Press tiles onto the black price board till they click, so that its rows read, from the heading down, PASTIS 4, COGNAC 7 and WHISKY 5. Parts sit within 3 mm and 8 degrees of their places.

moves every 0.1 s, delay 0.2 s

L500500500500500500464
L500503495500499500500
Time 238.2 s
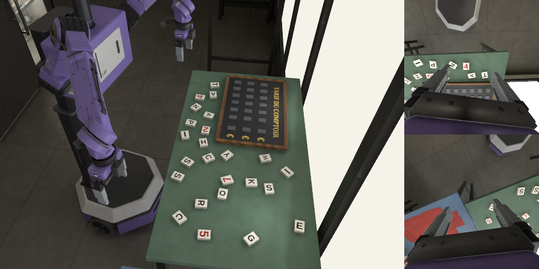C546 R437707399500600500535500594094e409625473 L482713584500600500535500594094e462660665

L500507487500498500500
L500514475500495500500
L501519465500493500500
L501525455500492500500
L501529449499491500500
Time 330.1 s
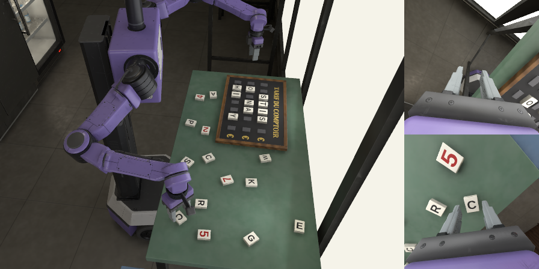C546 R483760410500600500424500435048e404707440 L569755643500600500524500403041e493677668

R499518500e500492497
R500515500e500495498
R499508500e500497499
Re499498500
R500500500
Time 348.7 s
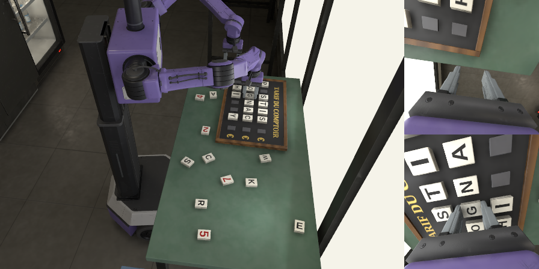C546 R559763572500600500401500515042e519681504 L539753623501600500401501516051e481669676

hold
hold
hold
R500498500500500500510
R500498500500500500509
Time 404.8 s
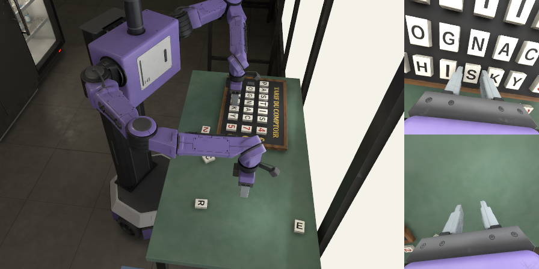C546 R539753430500600500484500401041e456689436 L541762562501600500484500401041e535680641

L500492500500500501500
L499485499500499501500
L497484492500498501500
L494488484500496500500
L490492472500494500500
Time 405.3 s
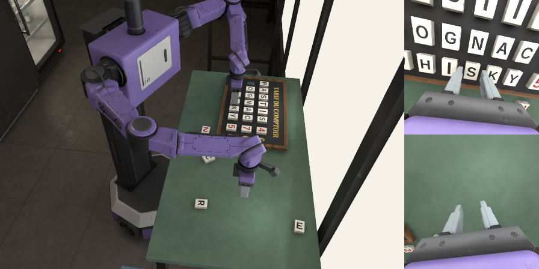C546 R539753430500600500484500401041e456689436 L540759562500600500485500401041e534679642

L487493463500492500507
L483495454500490500500e525492451
L480497449500489500500e524496443
L479499446500488501500
L479499445499488501500
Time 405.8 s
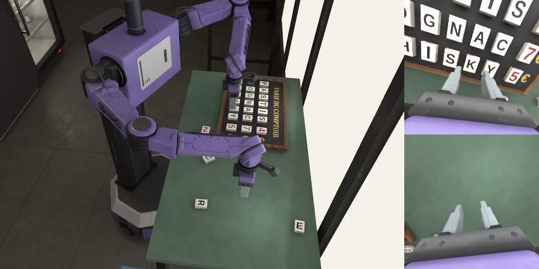C546 R539753430500600500484500401041e456689436 L535755546500600500497500400048e542674628

L479500445499488500500
L479500445499488500500
L479500445499488500500
L480500445499488500500
L480500445499488500500
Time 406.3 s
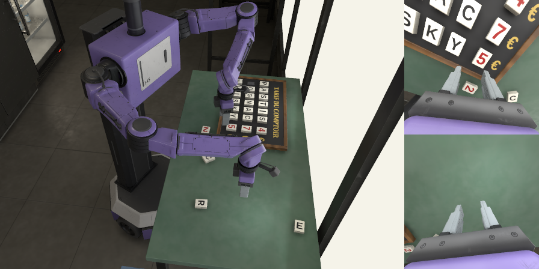C546 R539753430500600500484500401041e456689436 L524755520500600501517501401048e549674599

L480500446499488500500
L480501446499488500500
L481502447500488500500
L483506451500489500500
L486511458499491500500
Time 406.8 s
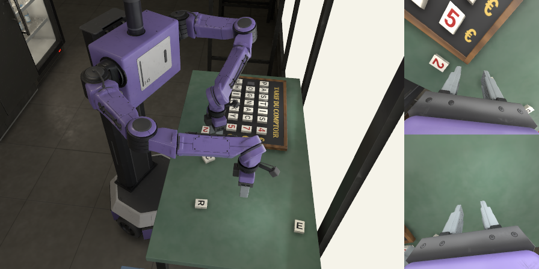C546 R539753430500600500484500401041e456689436 L515755494499600500535501406048e545678572

L490512470499493499500
L494510480499495499500
L498506490
L500503496499499500500
hold
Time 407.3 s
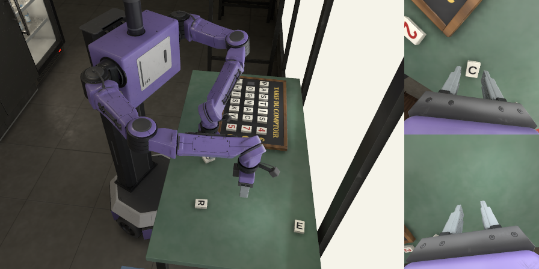C546 R539753430500600500484500401041e456689436 L509759479500600501547501412048e537683555

hold
hold
L500509500
L500517500
L500519501
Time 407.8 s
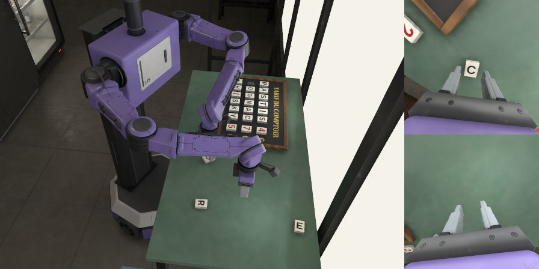C546 R539753430500600500484500401041e456689436 L509760478500600500547500412048e537683554

L501514501
L500508500
hold
hold
L500500500
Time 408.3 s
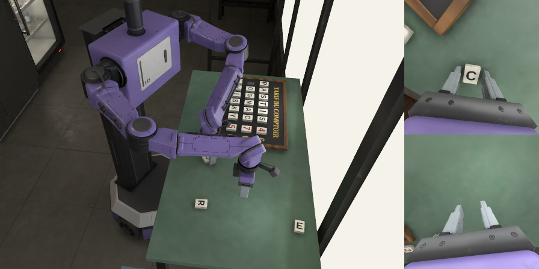C546 R539753430500600500484500401041e456689436 L509767478500600500547500412048e536687554

hold
L500500501500500500460
L500500501500500500460
L500500500500500500460
L500500500500500500490
L500498500500500500490
L500492500500500500490
L500484501
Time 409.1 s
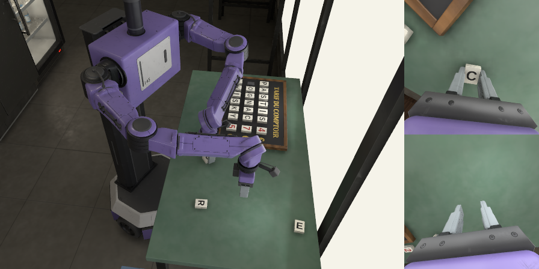C546 R539753430500600500484500401041e456689436 L509767478500600500547500412032e536687554

L502481507500501500500
L506481514500503500500
L512481525500505500500
L516481536500506500500
L520486547500507500500
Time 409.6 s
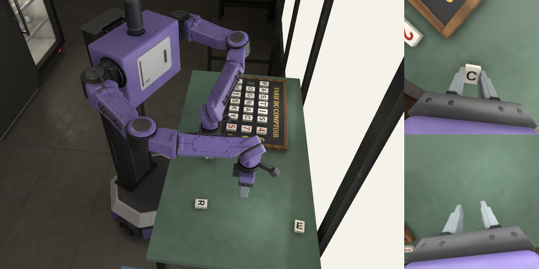C546 R539753430500600500484500401041e456689436 L510760480500600500546500411032e538683557

L523493554501508500500
L525498557501509500500
L526500558501509500500
L526501558501509500500
L526501559501509500500
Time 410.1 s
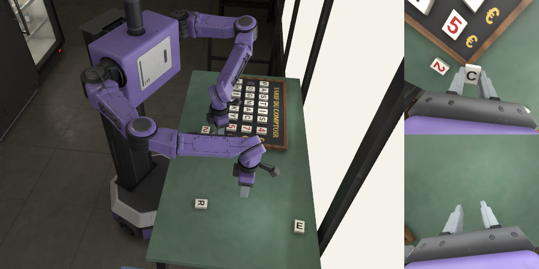C546 R539753430500600500484500401041e456689436 L519755501500600499535499406032e547677578

L525501559501508500500
L525500559501508500500
L525501559501509500500
L526501558501509500500
L526501558501509500500
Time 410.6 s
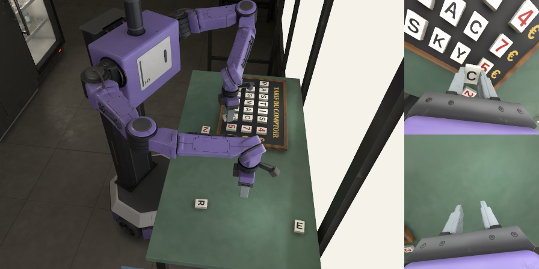C546 R539753430500600500484500401041e456689436 L532755529500600499522499402032e548675608

L526500558501509500500
L526500559501509500500
L526500559501509500500
L525501559501509500500
L525501558501509500500
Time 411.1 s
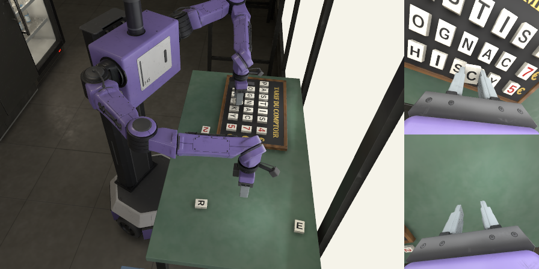C546 R539753430500600500484500401041e456689436 L544755556500600499507499400032e537677637

L526502559501508500500
L526503558501508500500e459522530
L523507553501508499500
L520511546502507499500
L515513534501505499500
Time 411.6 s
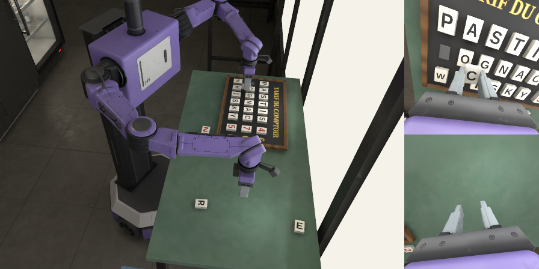C546 R539753430500600500484500401041e456689436 L556755583499600498493498400032e517689657

L511511523501504500500
L506507512
hold
hold
hold
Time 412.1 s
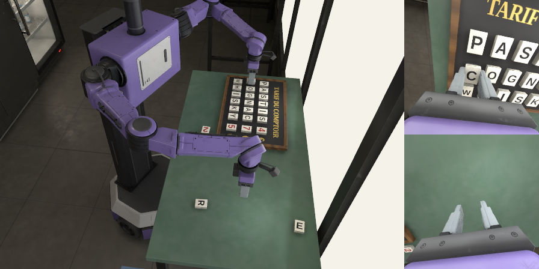C546 R539753430500600500484500401041e456689436 L563760598500600500484500401032e509692661

L499503500
L500506500
L500507500
L500507500
L499508500
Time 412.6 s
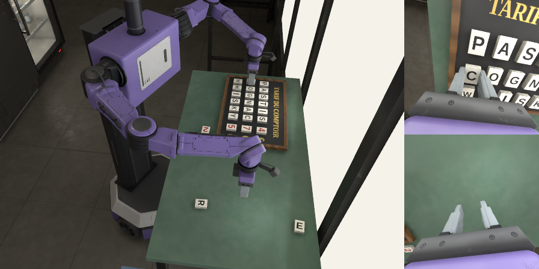C546 R539753430500600500484500401041e456689436 L563762598500600500484500401032e509692661

L499510500
L499512500
L499516500
L499516501
hold
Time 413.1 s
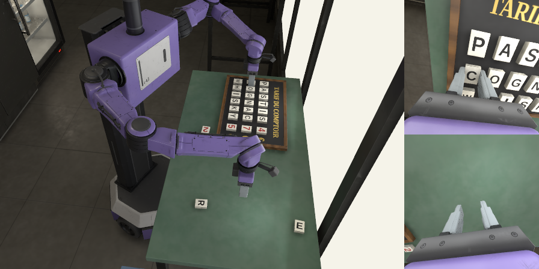C546 R539752430500600500484500401041e456689436 L563763598501600500484500401032e510692661

L499516501
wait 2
L499508501
L499500501
L499498500
hold
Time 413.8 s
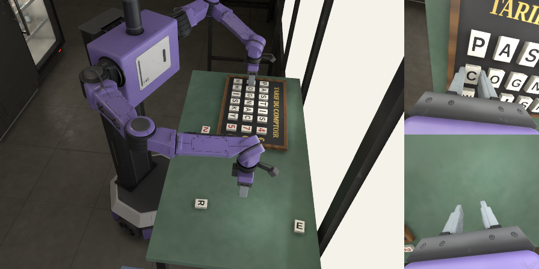C546 R539753430500600500484500401041e456689436 L563763598501600500484500401032e510692661

L499497500
hold
hold
hold
hold
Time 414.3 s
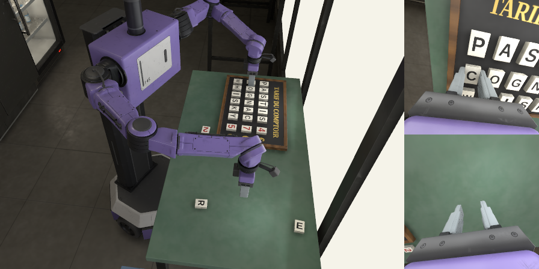C546 R539753430500600500484500401041e456689436 L563763598501600500484500401032e509692661

L499497500500500501510
L499497500500500501509
hold
hold
L500497500
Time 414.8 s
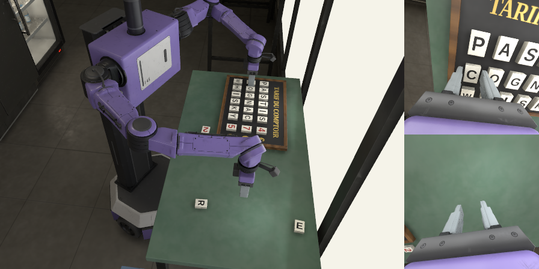C546 R539753430500600500484500401041e456689436 L563762598500600500485500401041e509692661

L500489500
L499482504
L499480511
L499478523
L500475534
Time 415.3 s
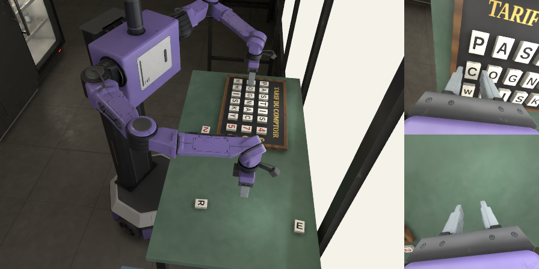C546 R539753430500600500484500401041e456689436 L563758599500600500484500401041e509692661

L500473542
L500474546
L499478541
L499484532
L500490520
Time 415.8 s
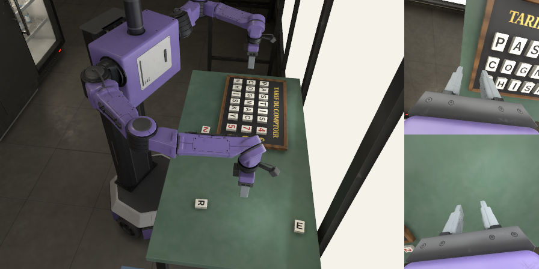C546 R539753430500600500484500401041e456689436 L563746616500600499485499401041e497695666

hold
L500499503
hold
hold
hold
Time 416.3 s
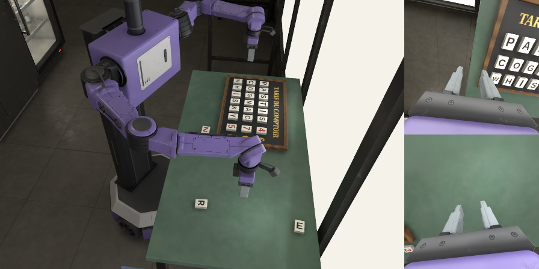C546 R539753430500600500484500401041e456689436 L563743623500600500485500401041e492695667

hold
hold
hold
hold
hold
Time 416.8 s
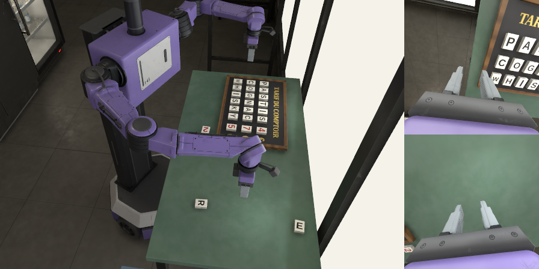C546 R539753430500600500484500401041e456689436 L563743623500600500485500401041e492695667

done
